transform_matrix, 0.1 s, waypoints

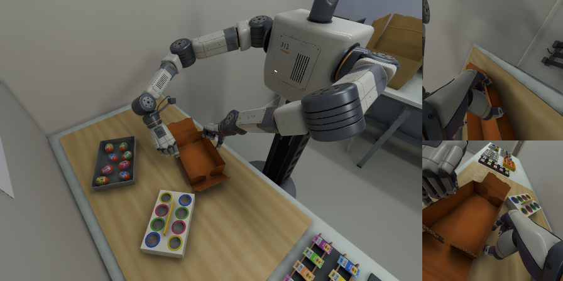R 571 -146 59, -20 3 -98, 12 99 1, 25, tips 15 19 125, 15 74 125, 6 43 74, -10 40 66, -21 39 60. L 420 -88 57, 29 -7 -95, 21 98 -1, 37, tips 18 -11 125, 16 -82 126, 6 -44 66, -10 -40 59, -21 -41 53. Base. Camera 790 381 688, -43 -55 -71, -80 60 2
right matrix: -0.972 0.115 -0.204 0.571 0.112 0.993 0.030 -0.146 0.206 0.007 -0.979 0.059; gripper: 0.025; thumb: 0.015 0.019 0.125; index: 0.015 0.074 0.125; middle: 0.006 0.043 0.074; ring: -0.010 0.040 0.066; little: -0.021 0.039 0.060
left matrix: -0.932 0.211 0.294 0.420 0.199 0.978 -0.070 -0.088 -0.302 -0.006 -0.953 0.057; gripper: 0.037; thumb: 0.018 -0.011 0.125; index: 0.016 -0.082 0.126; middle: 0.006 -0.044 0.066; ring: -0.010 -0.040 0.059; little: -0.021 -0.041 0.053
base: 0.000 0.000 0.000

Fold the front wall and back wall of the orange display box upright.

right matrix: -0.987 -0.009 -0.159 0.579 -0.010 1.000 0.005 -0.137 0.159 0.007 -0.987 0.059; gripper: 0.026; index: 0.016 0.075 0.126; middle: 0.006 0.043 0.073
left matrix: -0.966 0.072 0.249 0.437 0.069 0.997 -0.019 -0.102 -0.249 -0.001 -0.968 0.058; gripper: 0.045; thumb: 0.015 -0.006 0.125; index: 0.015 -0.087 0.126; middle: 0.006 -0.044 0.069; ring: -0.010 -0.041 0.061; little: -0.021 -0.040 0.055
